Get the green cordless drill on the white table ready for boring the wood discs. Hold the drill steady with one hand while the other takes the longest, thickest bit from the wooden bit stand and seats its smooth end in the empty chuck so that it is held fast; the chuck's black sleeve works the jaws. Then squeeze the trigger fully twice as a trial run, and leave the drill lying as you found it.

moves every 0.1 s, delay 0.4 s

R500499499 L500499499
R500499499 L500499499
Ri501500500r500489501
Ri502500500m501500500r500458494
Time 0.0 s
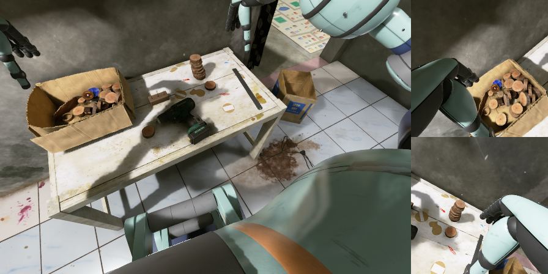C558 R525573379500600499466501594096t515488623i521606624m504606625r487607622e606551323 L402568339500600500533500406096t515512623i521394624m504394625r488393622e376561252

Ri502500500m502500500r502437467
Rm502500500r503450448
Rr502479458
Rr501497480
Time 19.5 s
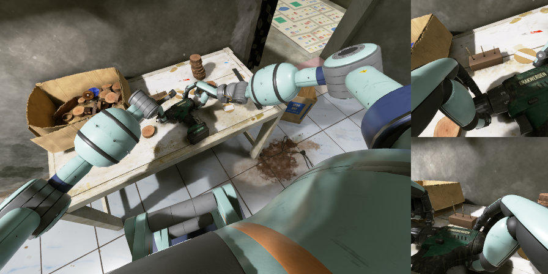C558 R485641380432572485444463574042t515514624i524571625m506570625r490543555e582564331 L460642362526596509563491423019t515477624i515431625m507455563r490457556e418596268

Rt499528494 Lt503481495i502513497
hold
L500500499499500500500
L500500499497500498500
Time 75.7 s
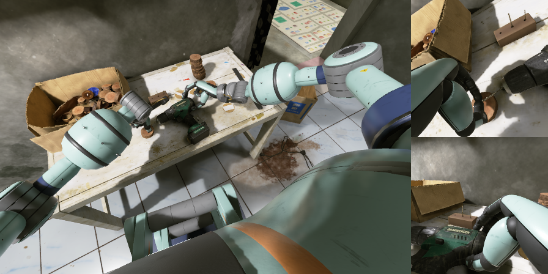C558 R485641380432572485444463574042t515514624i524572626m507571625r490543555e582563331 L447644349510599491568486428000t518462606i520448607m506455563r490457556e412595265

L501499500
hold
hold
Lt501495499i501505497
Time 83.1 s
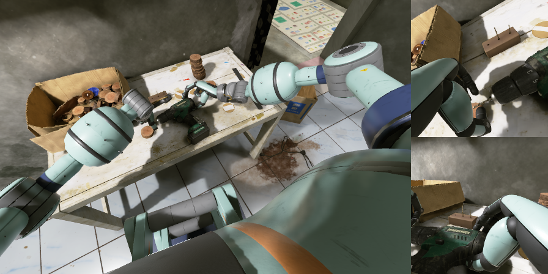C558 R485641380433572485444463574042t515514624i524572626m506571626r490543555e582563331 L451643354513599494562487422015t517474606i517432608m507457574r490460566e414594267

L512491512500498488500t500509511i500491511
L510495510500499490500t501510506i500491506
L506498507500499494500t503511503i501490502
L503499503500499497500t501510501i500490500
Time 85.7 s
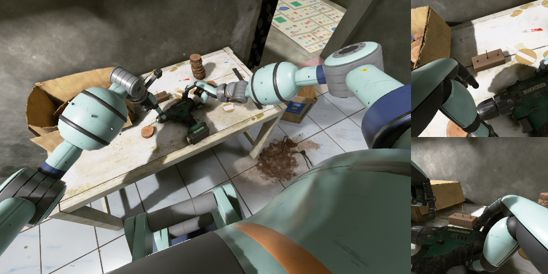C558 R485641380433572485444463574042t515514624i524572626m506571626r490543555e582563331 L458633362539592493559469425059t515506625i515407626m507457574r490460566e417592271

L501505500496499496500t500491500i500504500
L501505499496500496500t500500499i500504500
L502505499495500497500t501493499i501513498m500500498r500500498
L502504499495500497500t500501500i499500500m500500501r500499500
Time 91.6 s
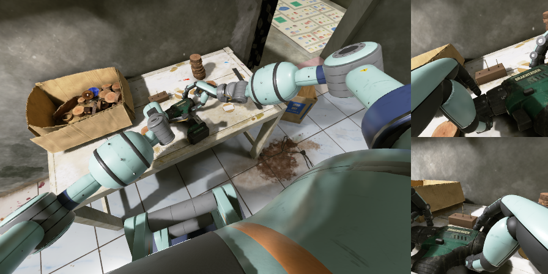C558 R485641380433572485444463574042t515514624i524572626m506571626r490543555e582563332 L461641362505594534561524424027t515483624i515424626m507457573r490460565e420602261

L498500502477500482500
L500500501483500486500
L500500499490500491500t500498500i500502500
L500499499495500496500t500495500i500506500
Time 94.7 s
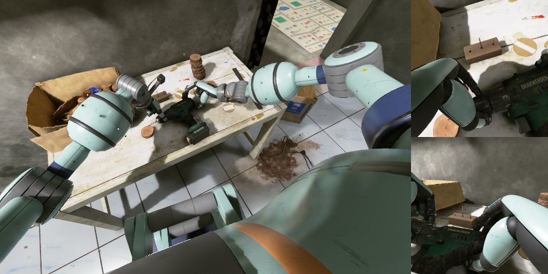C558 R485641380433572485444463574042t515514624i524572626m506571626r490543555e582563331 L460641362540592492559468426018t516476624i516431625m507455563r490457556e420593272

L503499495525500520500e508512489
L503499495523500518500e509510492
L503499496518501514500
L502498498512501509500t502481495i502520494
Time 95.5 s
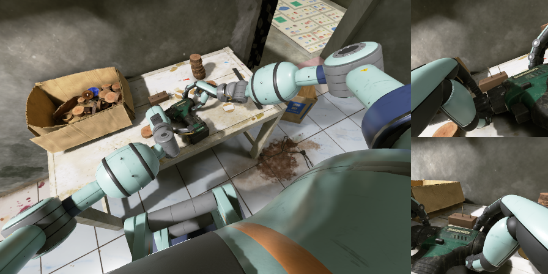C558 R485641380433572485444463574042t515514624i524572626m506571626r490543555e582563331 L461641361491584553554549432018t516476624i516431625m507455563r490457556e421604259

Li500499500
Lt500501500i500497500
Lt500503500i500496500m500501503r500501503
Lt500503500i500496500m500500506r500501505
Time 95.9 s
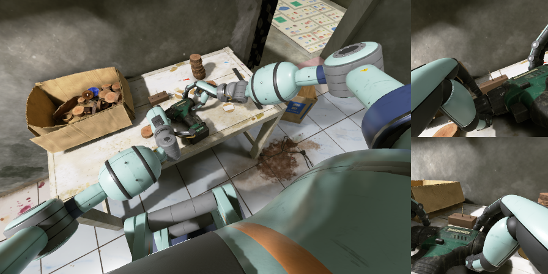C558 R485641380433572485444463574042t515514624i524572626m506571626r490543555e582563331 L461641361488581558552555435022t516479624i516430625m507455563r490457556e421604258

Li499497500m500500506r500501505
Lm499500506r500501505
L500499500496500497500t499500500m499501505r500501505
L499499500492500494500r500501504
L497498502486500489500m500500502
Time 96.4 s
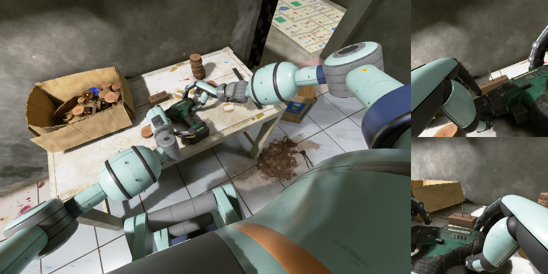C558 R485641380433572485444463574042t515514624i524572626m506571626r490543555e582563331 L461641361488581558552555435026t516482624i516426626m507456566r490458559e421604259

L496498503479499484500e495488514
L496498503476500481500e495484518
L497498503475500480500m500500501
L497499503474500480500
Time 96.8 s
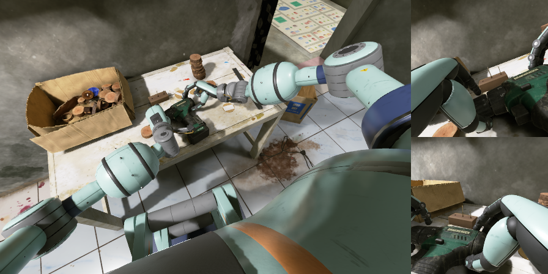C558 R485641380433572485444463574042t515514624i524572626m506571626r490543555e582563331 L461641361493586550556545430027t515483624i515424626m506457573r490460565e421604259

L497499504474500480500
L497499503475500481500
L498500502478500482500
L499500501483500486500
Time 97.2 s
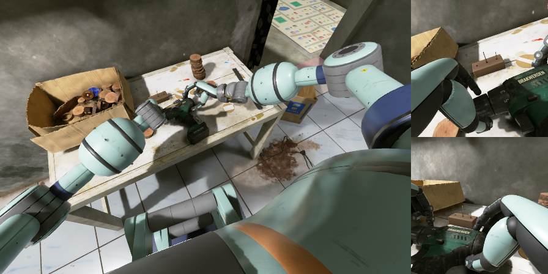C558 R485641380433572485444463574042t515514624i524572626m506571626r490543555e582563331 L460641362516596522563507422027t515483624i515424626m506457574r490460566e418599264

L500500499489501491500t500498500i500502500
L501499499495500496500t500495500i500505500
L500499498t500495500i500505500
L500499498500500500500t500495500i500506500
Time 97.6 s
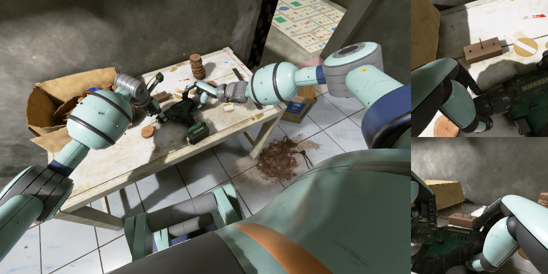C558 R485641380433572485444463574042t515514624i524572626m506571626r490543555e582563331 L460641363547587484557457430027t515483624i515424626m506457574r490460566e421592273

Lt500496500i500501500
Rm500487495 Lt500496500
Lt500495499i500507499m500500499
Lt502486497i502518496m500500497r500500498
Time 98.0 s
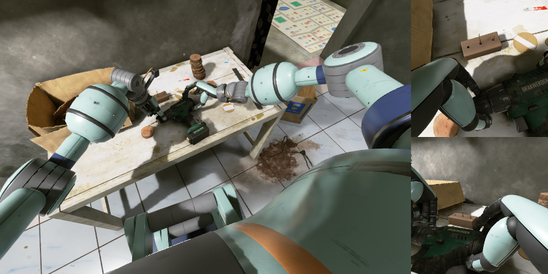C558 R485641380433572485444463574042t515514624i524572626m506571626r490543555e582563331 L460641362551583478554449433021t515478625i515427626m506457574r490460566e422590276

Lt502477493i503526492r500500497
Lt502475492i503526491m500500497r500500497
Lt502474491i503527491m500500497r500500497
Li504526491m500500497r500500497
Lt503474492m500500497r500500497
Lm500500497r500500497
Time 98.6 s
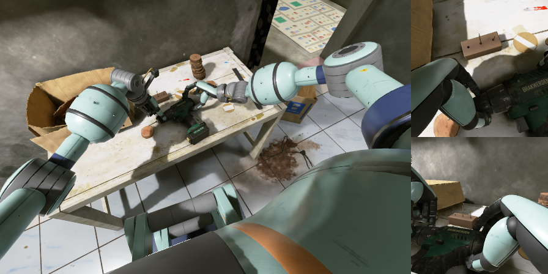C558 R485641380433572485444464574042t516514624i524572626m506571626r490543555e582563331 L460641362551583478554449433017t515476624i515430626m506457572r490460564e422590276

hold
Lm500500497r500499498
hold
hold
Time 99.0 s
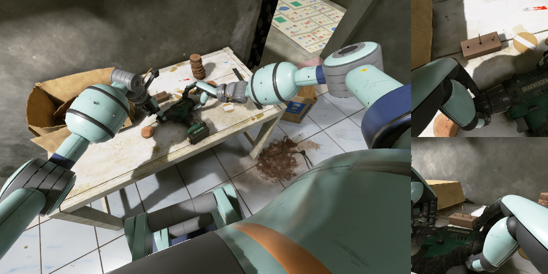C558 R485641380433572485444464574042t516514624i524572626m506571626r490543555e582563331 L460641362551583478553449433017t514475624i514430625m506457569r490460561e422590276

Lm500499498r500499499
L500500498
hold
Lr500499499
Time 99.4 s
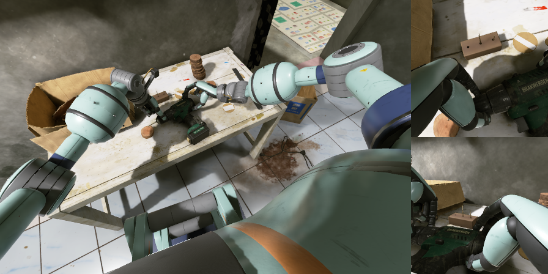C558 R485641380433572485444464574042t516514624i524572626m506571626r490543555e582563331 L460641362551583478553449433017t514476624i514431625m506457564r490459557e422590276

hold
L500499498501500502500
L500499498504500504500
L501499497509500508500
L501499497514499512500e495506492
L502499496518500515500
L502499495521500517500
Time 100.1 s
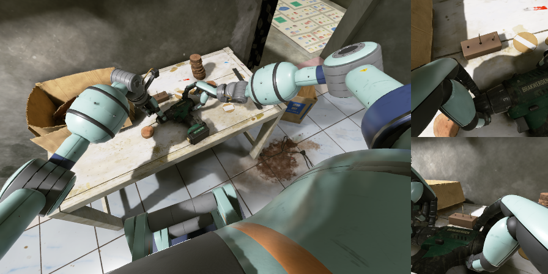C558 R485641380433572485444464574042t516514624i525572626m506571626r490543555e582563332 L460641362551583478554450432018t515476624i514431625m506456563r490457556e422590275

L503499495522500517500
L503500496521500516500
L502500496517500513500
L501500497512500509500
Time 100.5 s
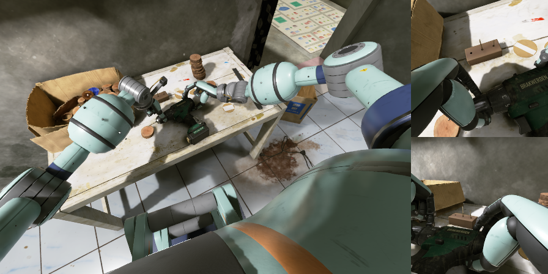C558 R485641380433572485444463574042t516514624i525572626m506571626r490543555e582563332 L460641362539592492559468426018t515476624i514431625m506456563r490457556e419594271

L501500498507500506500
hold
hold
L499500500503499502500t501474492m500499500
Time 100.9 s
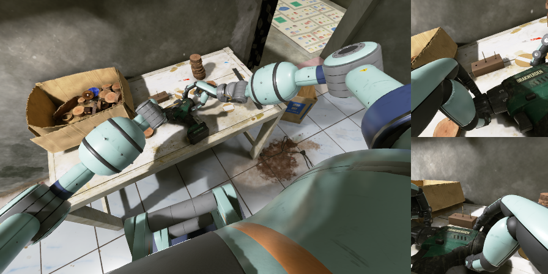C558 R485641380433572485444463574042t516514624i525572626m506571626r490543555e582563332 L461641362514596523562509422018t515476624i514431625m506456563r490457556e418599264

L499500500506499503500
L500500500506499503500e502500502
L500500499505499504500
L500500499505500504500
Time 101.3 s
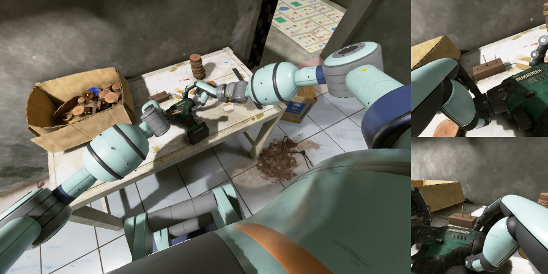C558 R485641380433572485444463574042t516514624i525572626m506571626r490543555e582563332 L461641361510595528561517423018t515476624i514431625m506456563r490457556e418600263

L500500499505500504500
L500500498504500504500
L500500498504500503500
L500500499505500503500
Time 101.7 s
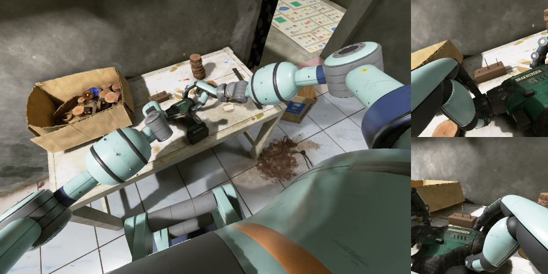C558 R485641380433572485444463574042t516514624i524572626m506571625r490543555e582563332 L461641362505593536561526425018t514476624i514431625m506455563r490457556e419601262

L500500499505500504500
L501500499504499504500
L501500498505499504500
L500499499499501499500
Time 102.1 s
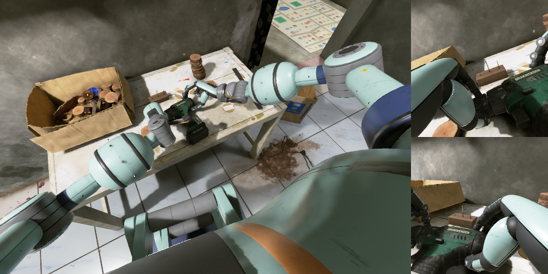C558 R485641380433572485444463574042t516514624i524572626m506570625r490543555e582563331 L461641362500591541559533427018t513476624i515431625m506455563r490457556e419602261

R500498498
hold
hold
Rt499527494
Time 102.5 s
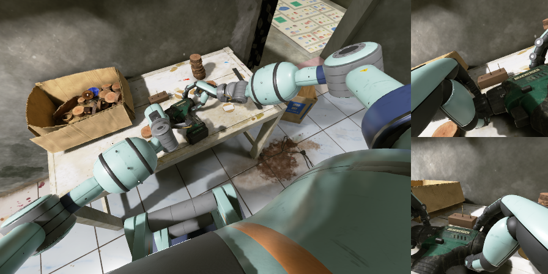C558 R485641380432572485444463574042t516514624i524572626m506570625r490543555e582563331 L461641361495588548558542430018t514475624i514430625m506455563r490457556e420603260

L500499499501499501500
L500499499503499502500
L501499498504500503500
L501499498504500504500
L501499499504500503500
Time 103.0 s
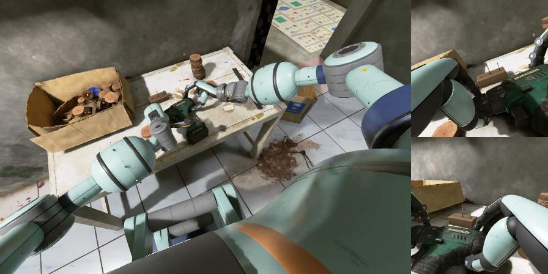C558 R485641380433572485444463574042t516514624i524572626m506570625r490543555e582563331 L461641361497589545558538428018t514475624i514430625m506455563r490457556e420602260

L500499499500500500500
R500498498
hold
hold
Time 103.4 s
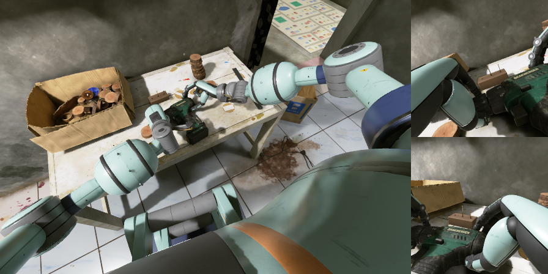C558 R485641380433572485444463574042t516514624i524571626m506570625r490543555e582563331 L461641361493587549556544430018t514475624i514430625m506455563r490457556e421603260

hold
Lt503476493i505526492
Lt501488497i502513497
Lt499500500i499500500
Lt499501500
Li499500500
Lt500501500i500500499
Lt500501500i500499500
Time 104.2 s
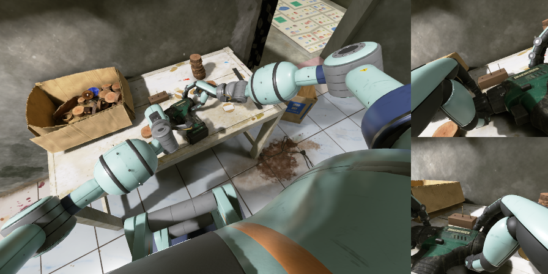C558 R485641380433572485444464574042t516514624i524571626m506570625r490543555e582563331 L461641361494587548557543430018t514475624i516430626m506455563r490457556e420603260

Lt500505500i500495500m500500501r500500501
Lt501506500i501495500m500501505r500502505
Lt501504500i501498500m500502507r500503506
Lm500502508r500502507
L499498498499500499500m500500506r500501505
L497498497496500497500m500500504
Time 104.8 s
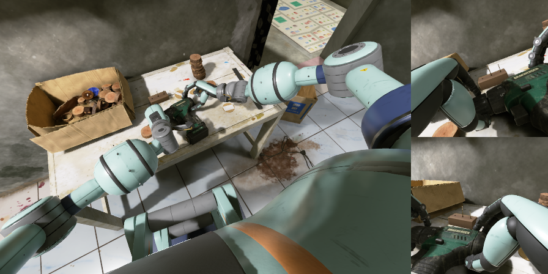C558 R485641380433572485444464574042t516514624i524571626m506570625r490543555e582563332 L461641361494587549557543430025t514480624i514425626m506455563r490457557e420603260

L492499496492500493500r500500502
L489499494488500490500
L487499493486500489500
L486498492487500490500i500501500
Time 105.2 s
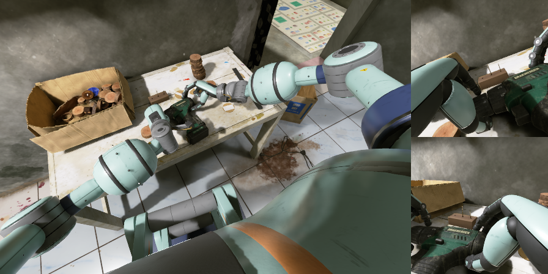C558 R485641380433572485444464574042t516514624i524571626m506570625r490543555e582563331 L460641361495588547557541429027t515483624i515424626m506457573r490460565e420603259

L487498491490500492500t500496500i500505500e487491502
L489499492494501495500t500493500i500508500
L492499494497500498500t500490500i500510500
L495499495498500499500t500489500i500506499
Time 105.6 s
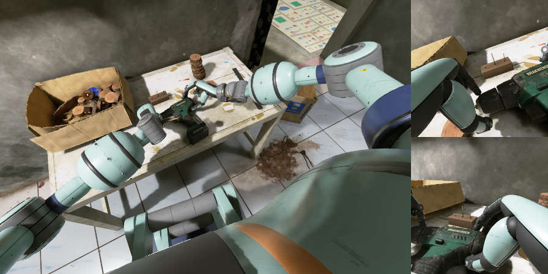C558 R485641380433572485444464574042t516514624i524571626m506570625r490543555e582563332 L457642358507594533561522424027t515483624i515424626m506457574r490460566e416601259

L498499497t500492500i500507499
Lt500497500i500505500
Lt500501500i500500501
Lt501495499i501504499r500500499
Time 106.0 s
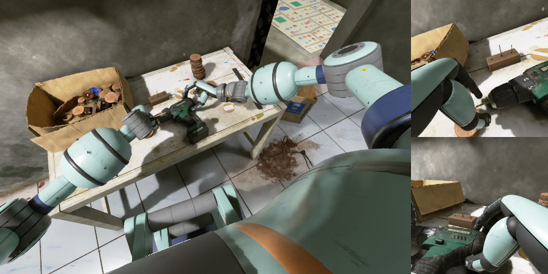C558 R485641380433572485444464574042t515514624i524571626m506570625r490543555e582563332 L452642355515596523563509422015t515475624i515433626m506457574r490460566e410599257

L500499499t500499500i500502500r500499500
Lt500497500i500505500r500500501
Lt500498501r500500501
Lt500497500i501505500
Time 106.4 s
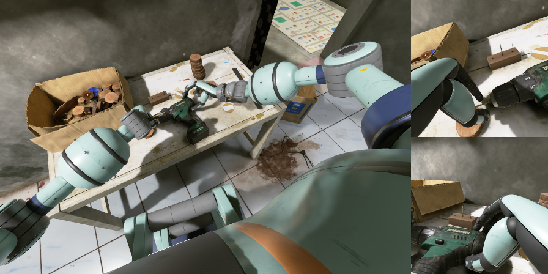C558 R485641380433572485444464574042t515514624i524571626m506570625r490543555e582563331 L452642354515596522562508422008t515470624i515437626m506457574r490460566e409599257

Lt500496500i501505500
L500499499t500495500i501505500
hold
Lt500496500i500500499
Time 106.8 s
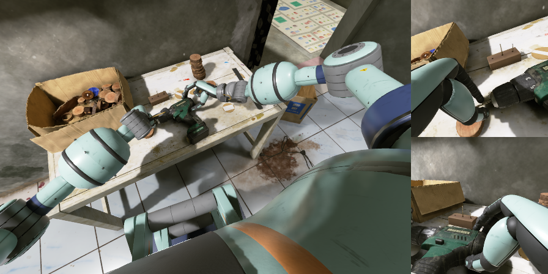C558 R485641380433572485444464574042t515514624i524571626m506570625r490543555e582563332 L452642354515596522562508422003t515467624i516441626m506457574r490460566e409599257

Lt500495500
Lt500495498i501507498r500500499
Lt501490496i502514496m500500497r500500497
Lt501486494i503519493
